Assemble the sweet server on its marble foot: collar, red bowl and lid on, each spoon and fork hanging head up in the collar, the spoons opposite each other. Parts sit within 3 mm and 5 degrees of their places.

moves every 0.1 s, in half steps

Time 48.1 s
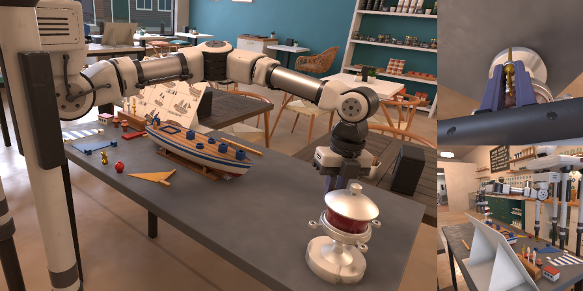C523 R572598406499600500599501512019e500532459

hold
hold
hold
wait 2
R500480500
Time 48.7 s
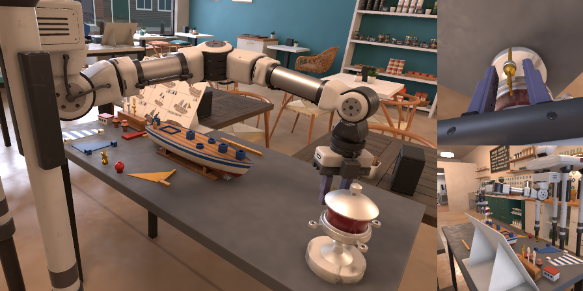C523 R572598406499600500599501512032e500532459

R500460500
R498442500
R494434505498498500500
R479436524498496500500
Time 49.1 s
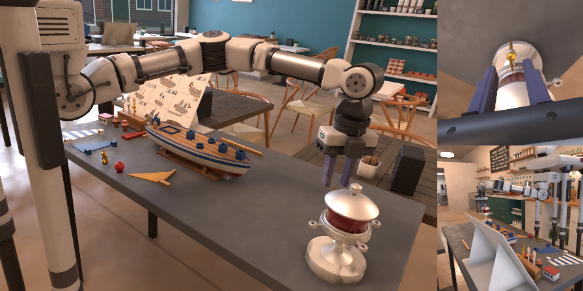C523 R571585407499600499599501513032e499526459

R457448547500494500500
R441464565500490500500
R432476574500490500500e436484573
R426488578500490502500
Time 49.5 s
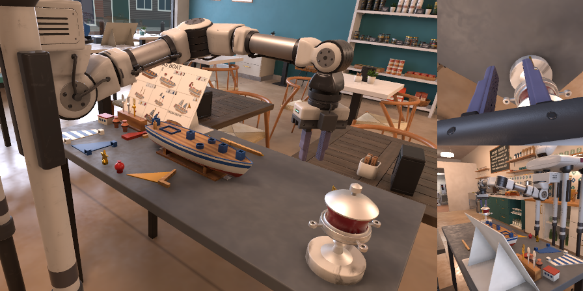C523 R558577422500600500598500520032e487520473

R424494579500490502500
R424498581500490502500
R424500581500490502500
R424502581498490502500
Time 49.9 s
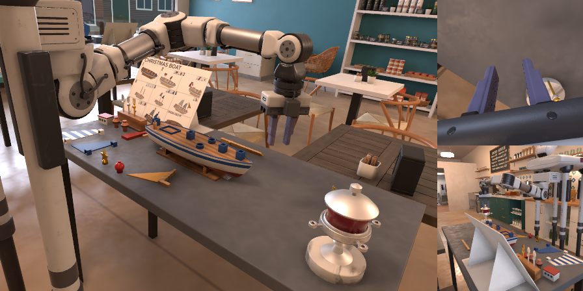C523 R541577439500600500596500527032e469518487

R424504581498490500500
R424506581500492500500e404506545
R424506579500492502500e407508536
R426506578500490502500e405508530
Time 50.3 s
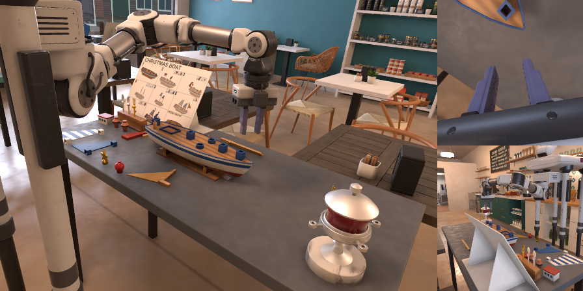C523 R525578457500600500594500534032e447519497

R426506580500490502500e402508525
R424508581500490502500e401508517
R424508581500490500500e401510511
R426508578500490500500e402514507
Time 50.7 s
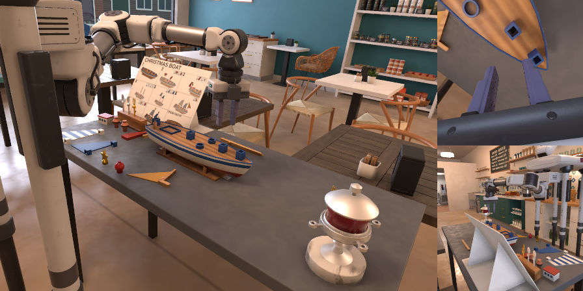C523 R508579475500600500591500541032e425521501

R426508578500490502500
R426510580500490502500
R424510581500490500500
R424510579500490500500
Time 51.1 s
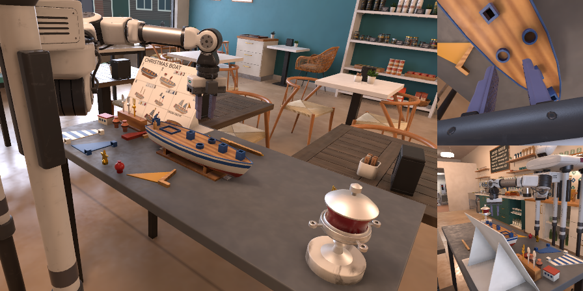C523 R492582492500600499588500548032e405523500

R426510578500490502500
R426510578500490502500
R424508579502490500500e433518479
R424508581502490500500
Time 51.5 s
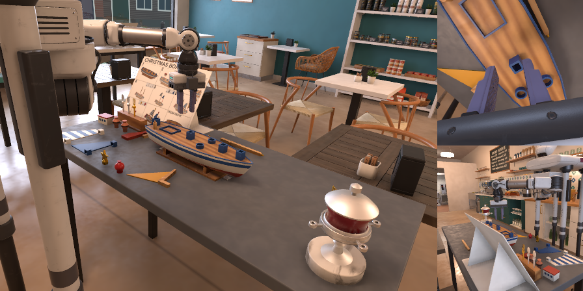C523 R476583509500600500584500554032e389527496

R426510580500490500500
R426510578500492502500
R426510578500492502500
R424510579500490500500
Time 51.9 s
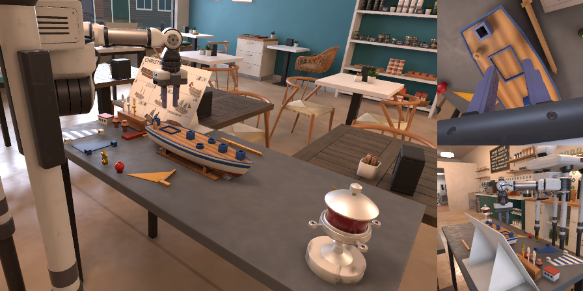C523 R459586527500600499580501560032e379529492

R424508579502490500500
R426508578502490500500
R426508578500490502500e485518494
R424508579500490502500e489514495
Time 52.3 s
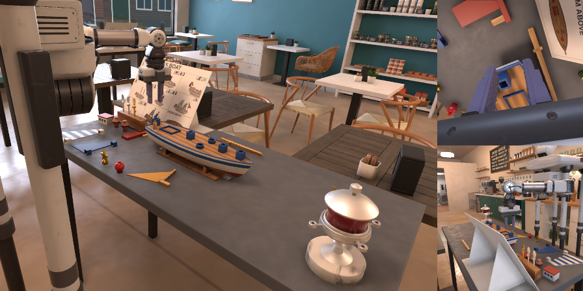C523 R443588544500600499575501566032e373532489

R426508578502490500500e494508497
R426506580502490500500e500510502
R426506578500490500500
R426508578500490502500
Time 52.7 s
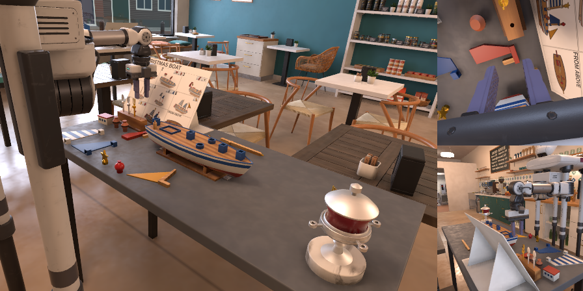C523 R427589562500600499570501572032e373534489

R428508578502490502500
R434504574502492500500
R441502565502492500500
R455502549502494502500
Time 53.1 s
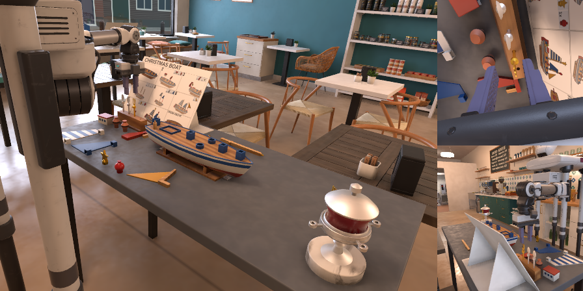C523 R412590577500600499565500576032e379536493

R471502533502496502500
R488500517
hold
R500500500
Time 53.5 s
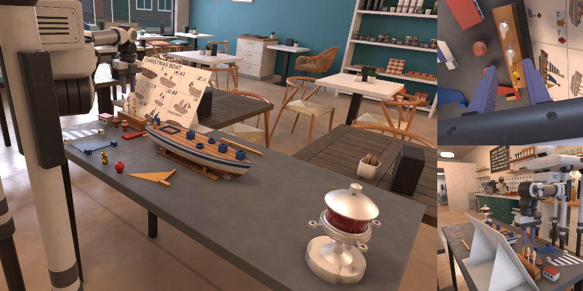C523 R410591580500600500564500577032e382536495

hold
R500502500
R500514502
R500530502
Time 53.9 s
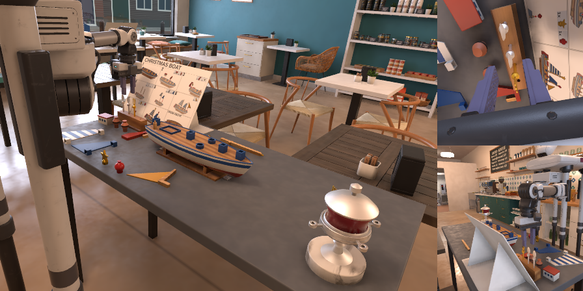C523 R410593580500600500564500577032e382537495

R500538500
R500540498
R500536500
R500532500
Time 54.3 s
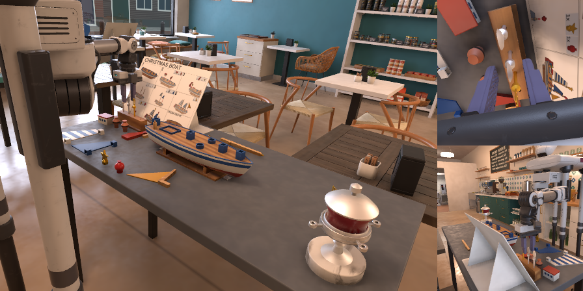C523 R410601580500600500564500577032e381541495

R500528500
R500522500
R500512500
hold
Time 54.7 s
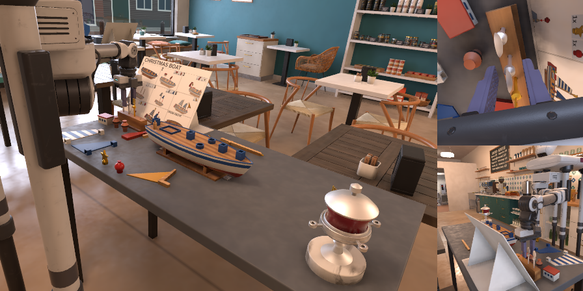C523 R410605580500600500564500577032e381543495

hold
hold
R500500500500500500468
hold
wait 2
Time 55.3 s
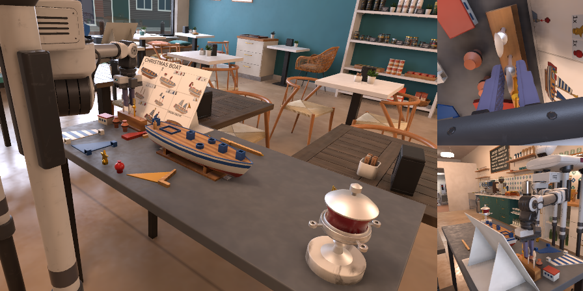C523 R410605580500600500564500577013e381543495

hold
hold
R500492500
R500476500
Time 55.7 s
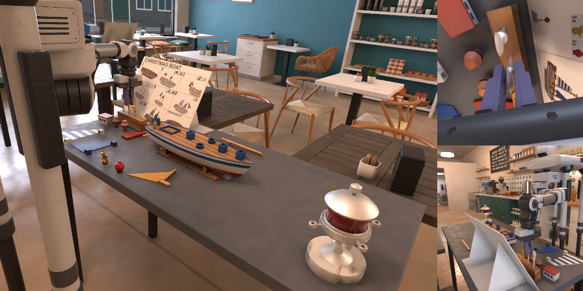C523 R410604580500600500564500577012e381543495

R500458500
R500446500
R501444492500504500500
R502444478500510500500
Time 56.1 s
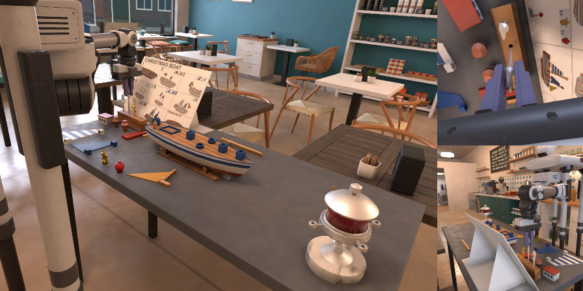C523 R410592579500600500566500575012e381538494

R507446455498516500500
R521450429498522498500
R533458412498526498500
R542464407498526500500
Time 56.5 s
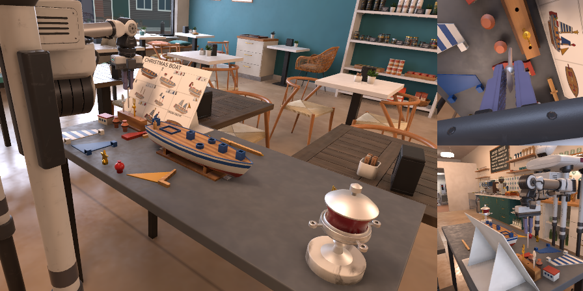C523 R415582563500600500578500563012e370531487

R553472410498526500500
R561476411498526498500e476494479
R567480412498526498500e484496486
R569482416498528498500
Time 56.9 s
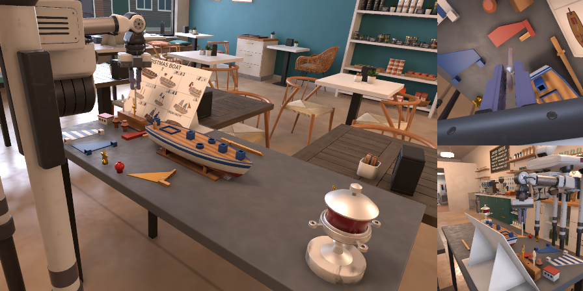C523 R428576543500600501589500546012e364528481

R574484418498528498500
R576488419498526500500
R578490423498526500500
R580490423498528498500
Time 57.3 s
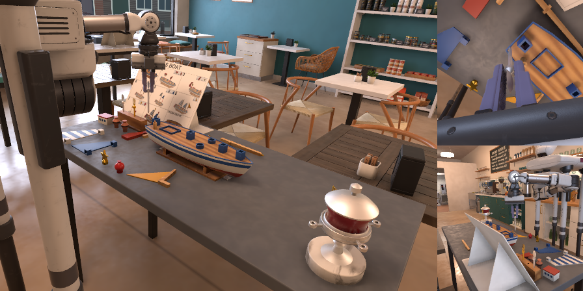C523 R444574526499600500596501527012e366525482

R582490425500528498500
R583492427500526500500
R583494429498526500500
R585494428498528498500
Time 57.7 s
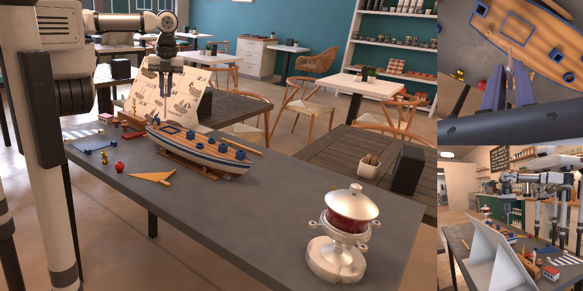C523 R462572510499600500600501507012e374522487

R585494430500526498500e558496534
R585496430500526498500
R585498430498526500500
R587498432500528500500
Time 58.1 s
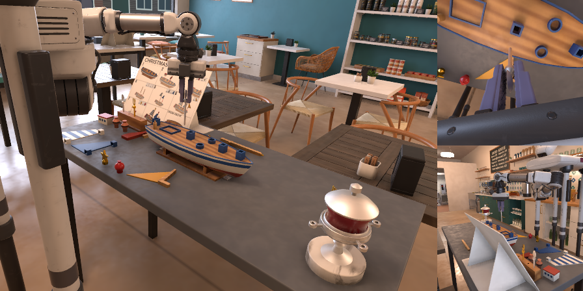C523 R480571495499600500599501487012e389520494

R587498434500528498500
R585498432500526498500
R585498432500526500500
R587500434500526500500e602498515
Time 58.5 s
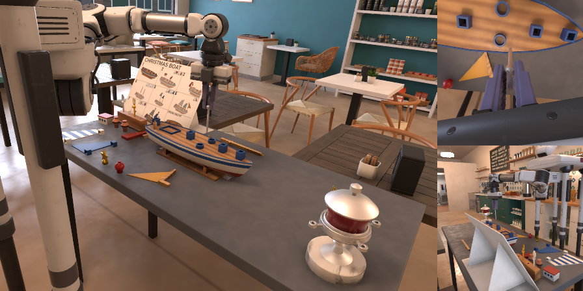C523 R499571480499600500594501466012e409518499

R587500434500526500500
R587500434500526498500
R587500434500526498500
R587502434500526498500
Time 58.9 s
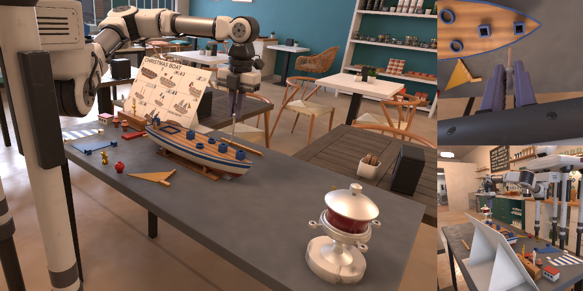C523 R518571465500600500586500448012e433517500

R587502434500528498500
R585502432500528500500
R585502432500526500500
R585504432500526498500
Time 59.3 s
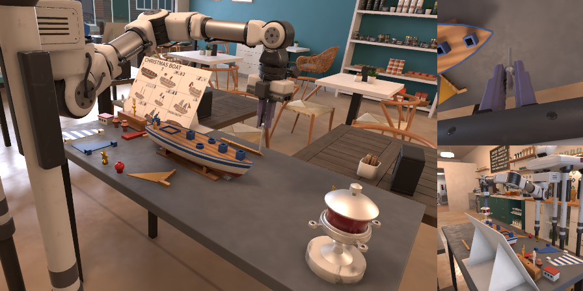C523 R537572451499600500573500432012e456517494

R585504432500526498500
R583504433500526498500
R583504431500528498500e589518446
R583504429500528498500
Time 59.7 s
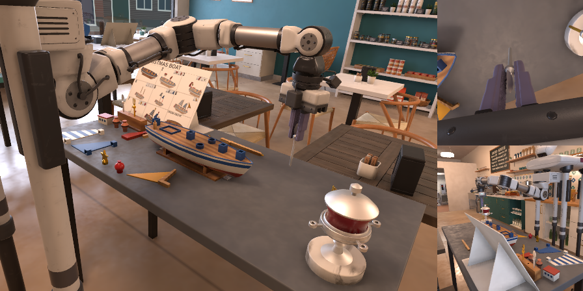C523 R556573435499600499557500418012e476520483

R583504429500526498500
R581504429500526498500
R578504425500526498500
R576504423502526498500
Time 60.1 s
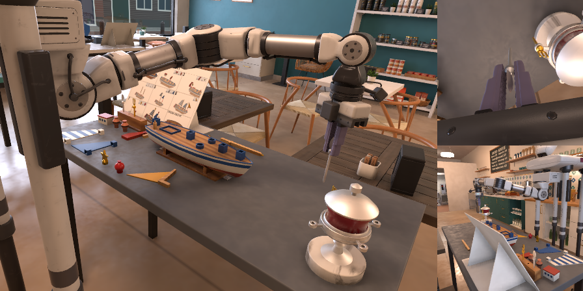C523 R573574419499600499540500408012e494523466

R574502420502526498500
R569500416500528498500
R561500417500526498500
R550498420500522498500
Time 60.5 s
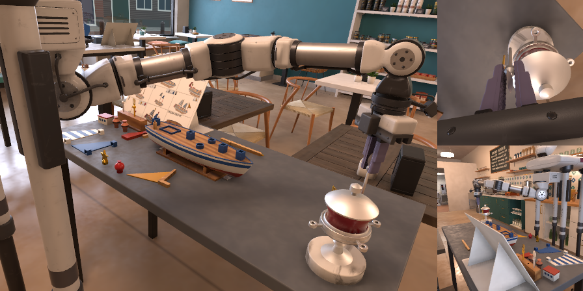C523 R587574401499600500521500402012e506526443

R537498432500518498500
R523496451500514500500
R511496471500510500500
hold
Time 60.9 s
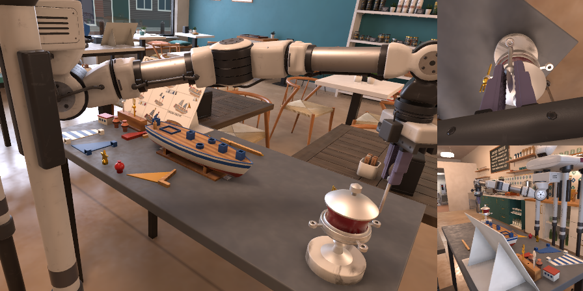C523 R592574391500600500512500401012e510527427

hold
R500500502
hold
R500504500
R500514502
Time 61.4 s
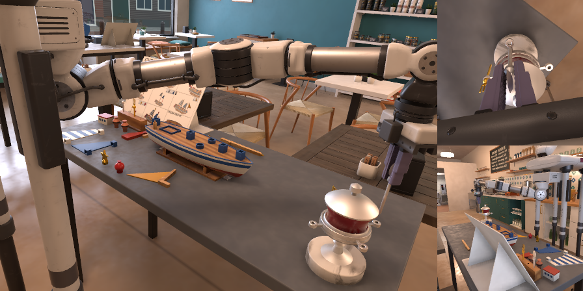C523 R592574391500600500512500401012e510527427

R502520502502500498500
R502522502
R500520500
R500520500
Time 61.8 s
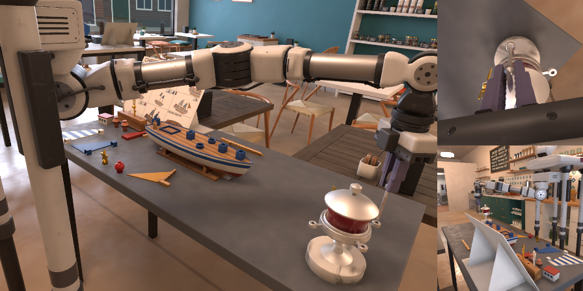C523 R592578391501600500512500401012e510529429

R500522502
R500528502
R500538500
R500550500
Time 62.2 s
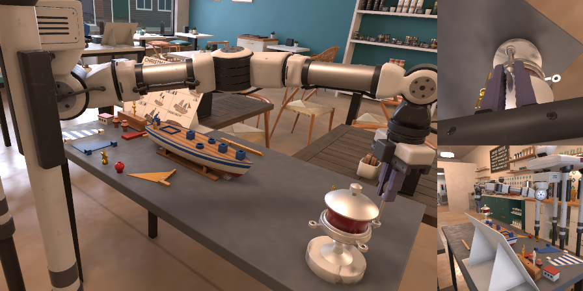C523 R592585391501600500512500401012e511532430

R500554500
R500554500
R500544500
R500534500
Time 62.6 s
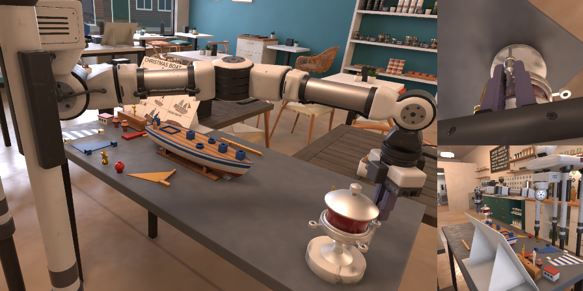C523 R592596391501600500512500401012e511537432

R500518500
R500508500
hold
hold
R500500500500500500520
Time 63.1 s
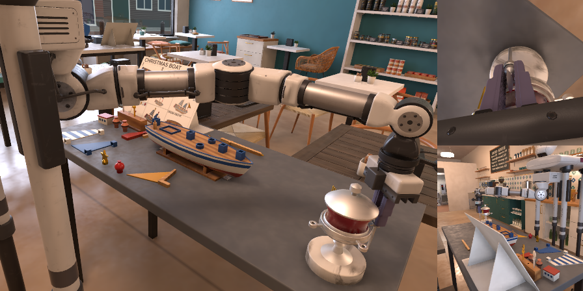C523 R592599391501600500512500401012e511539432

hold
hold
hold
hold
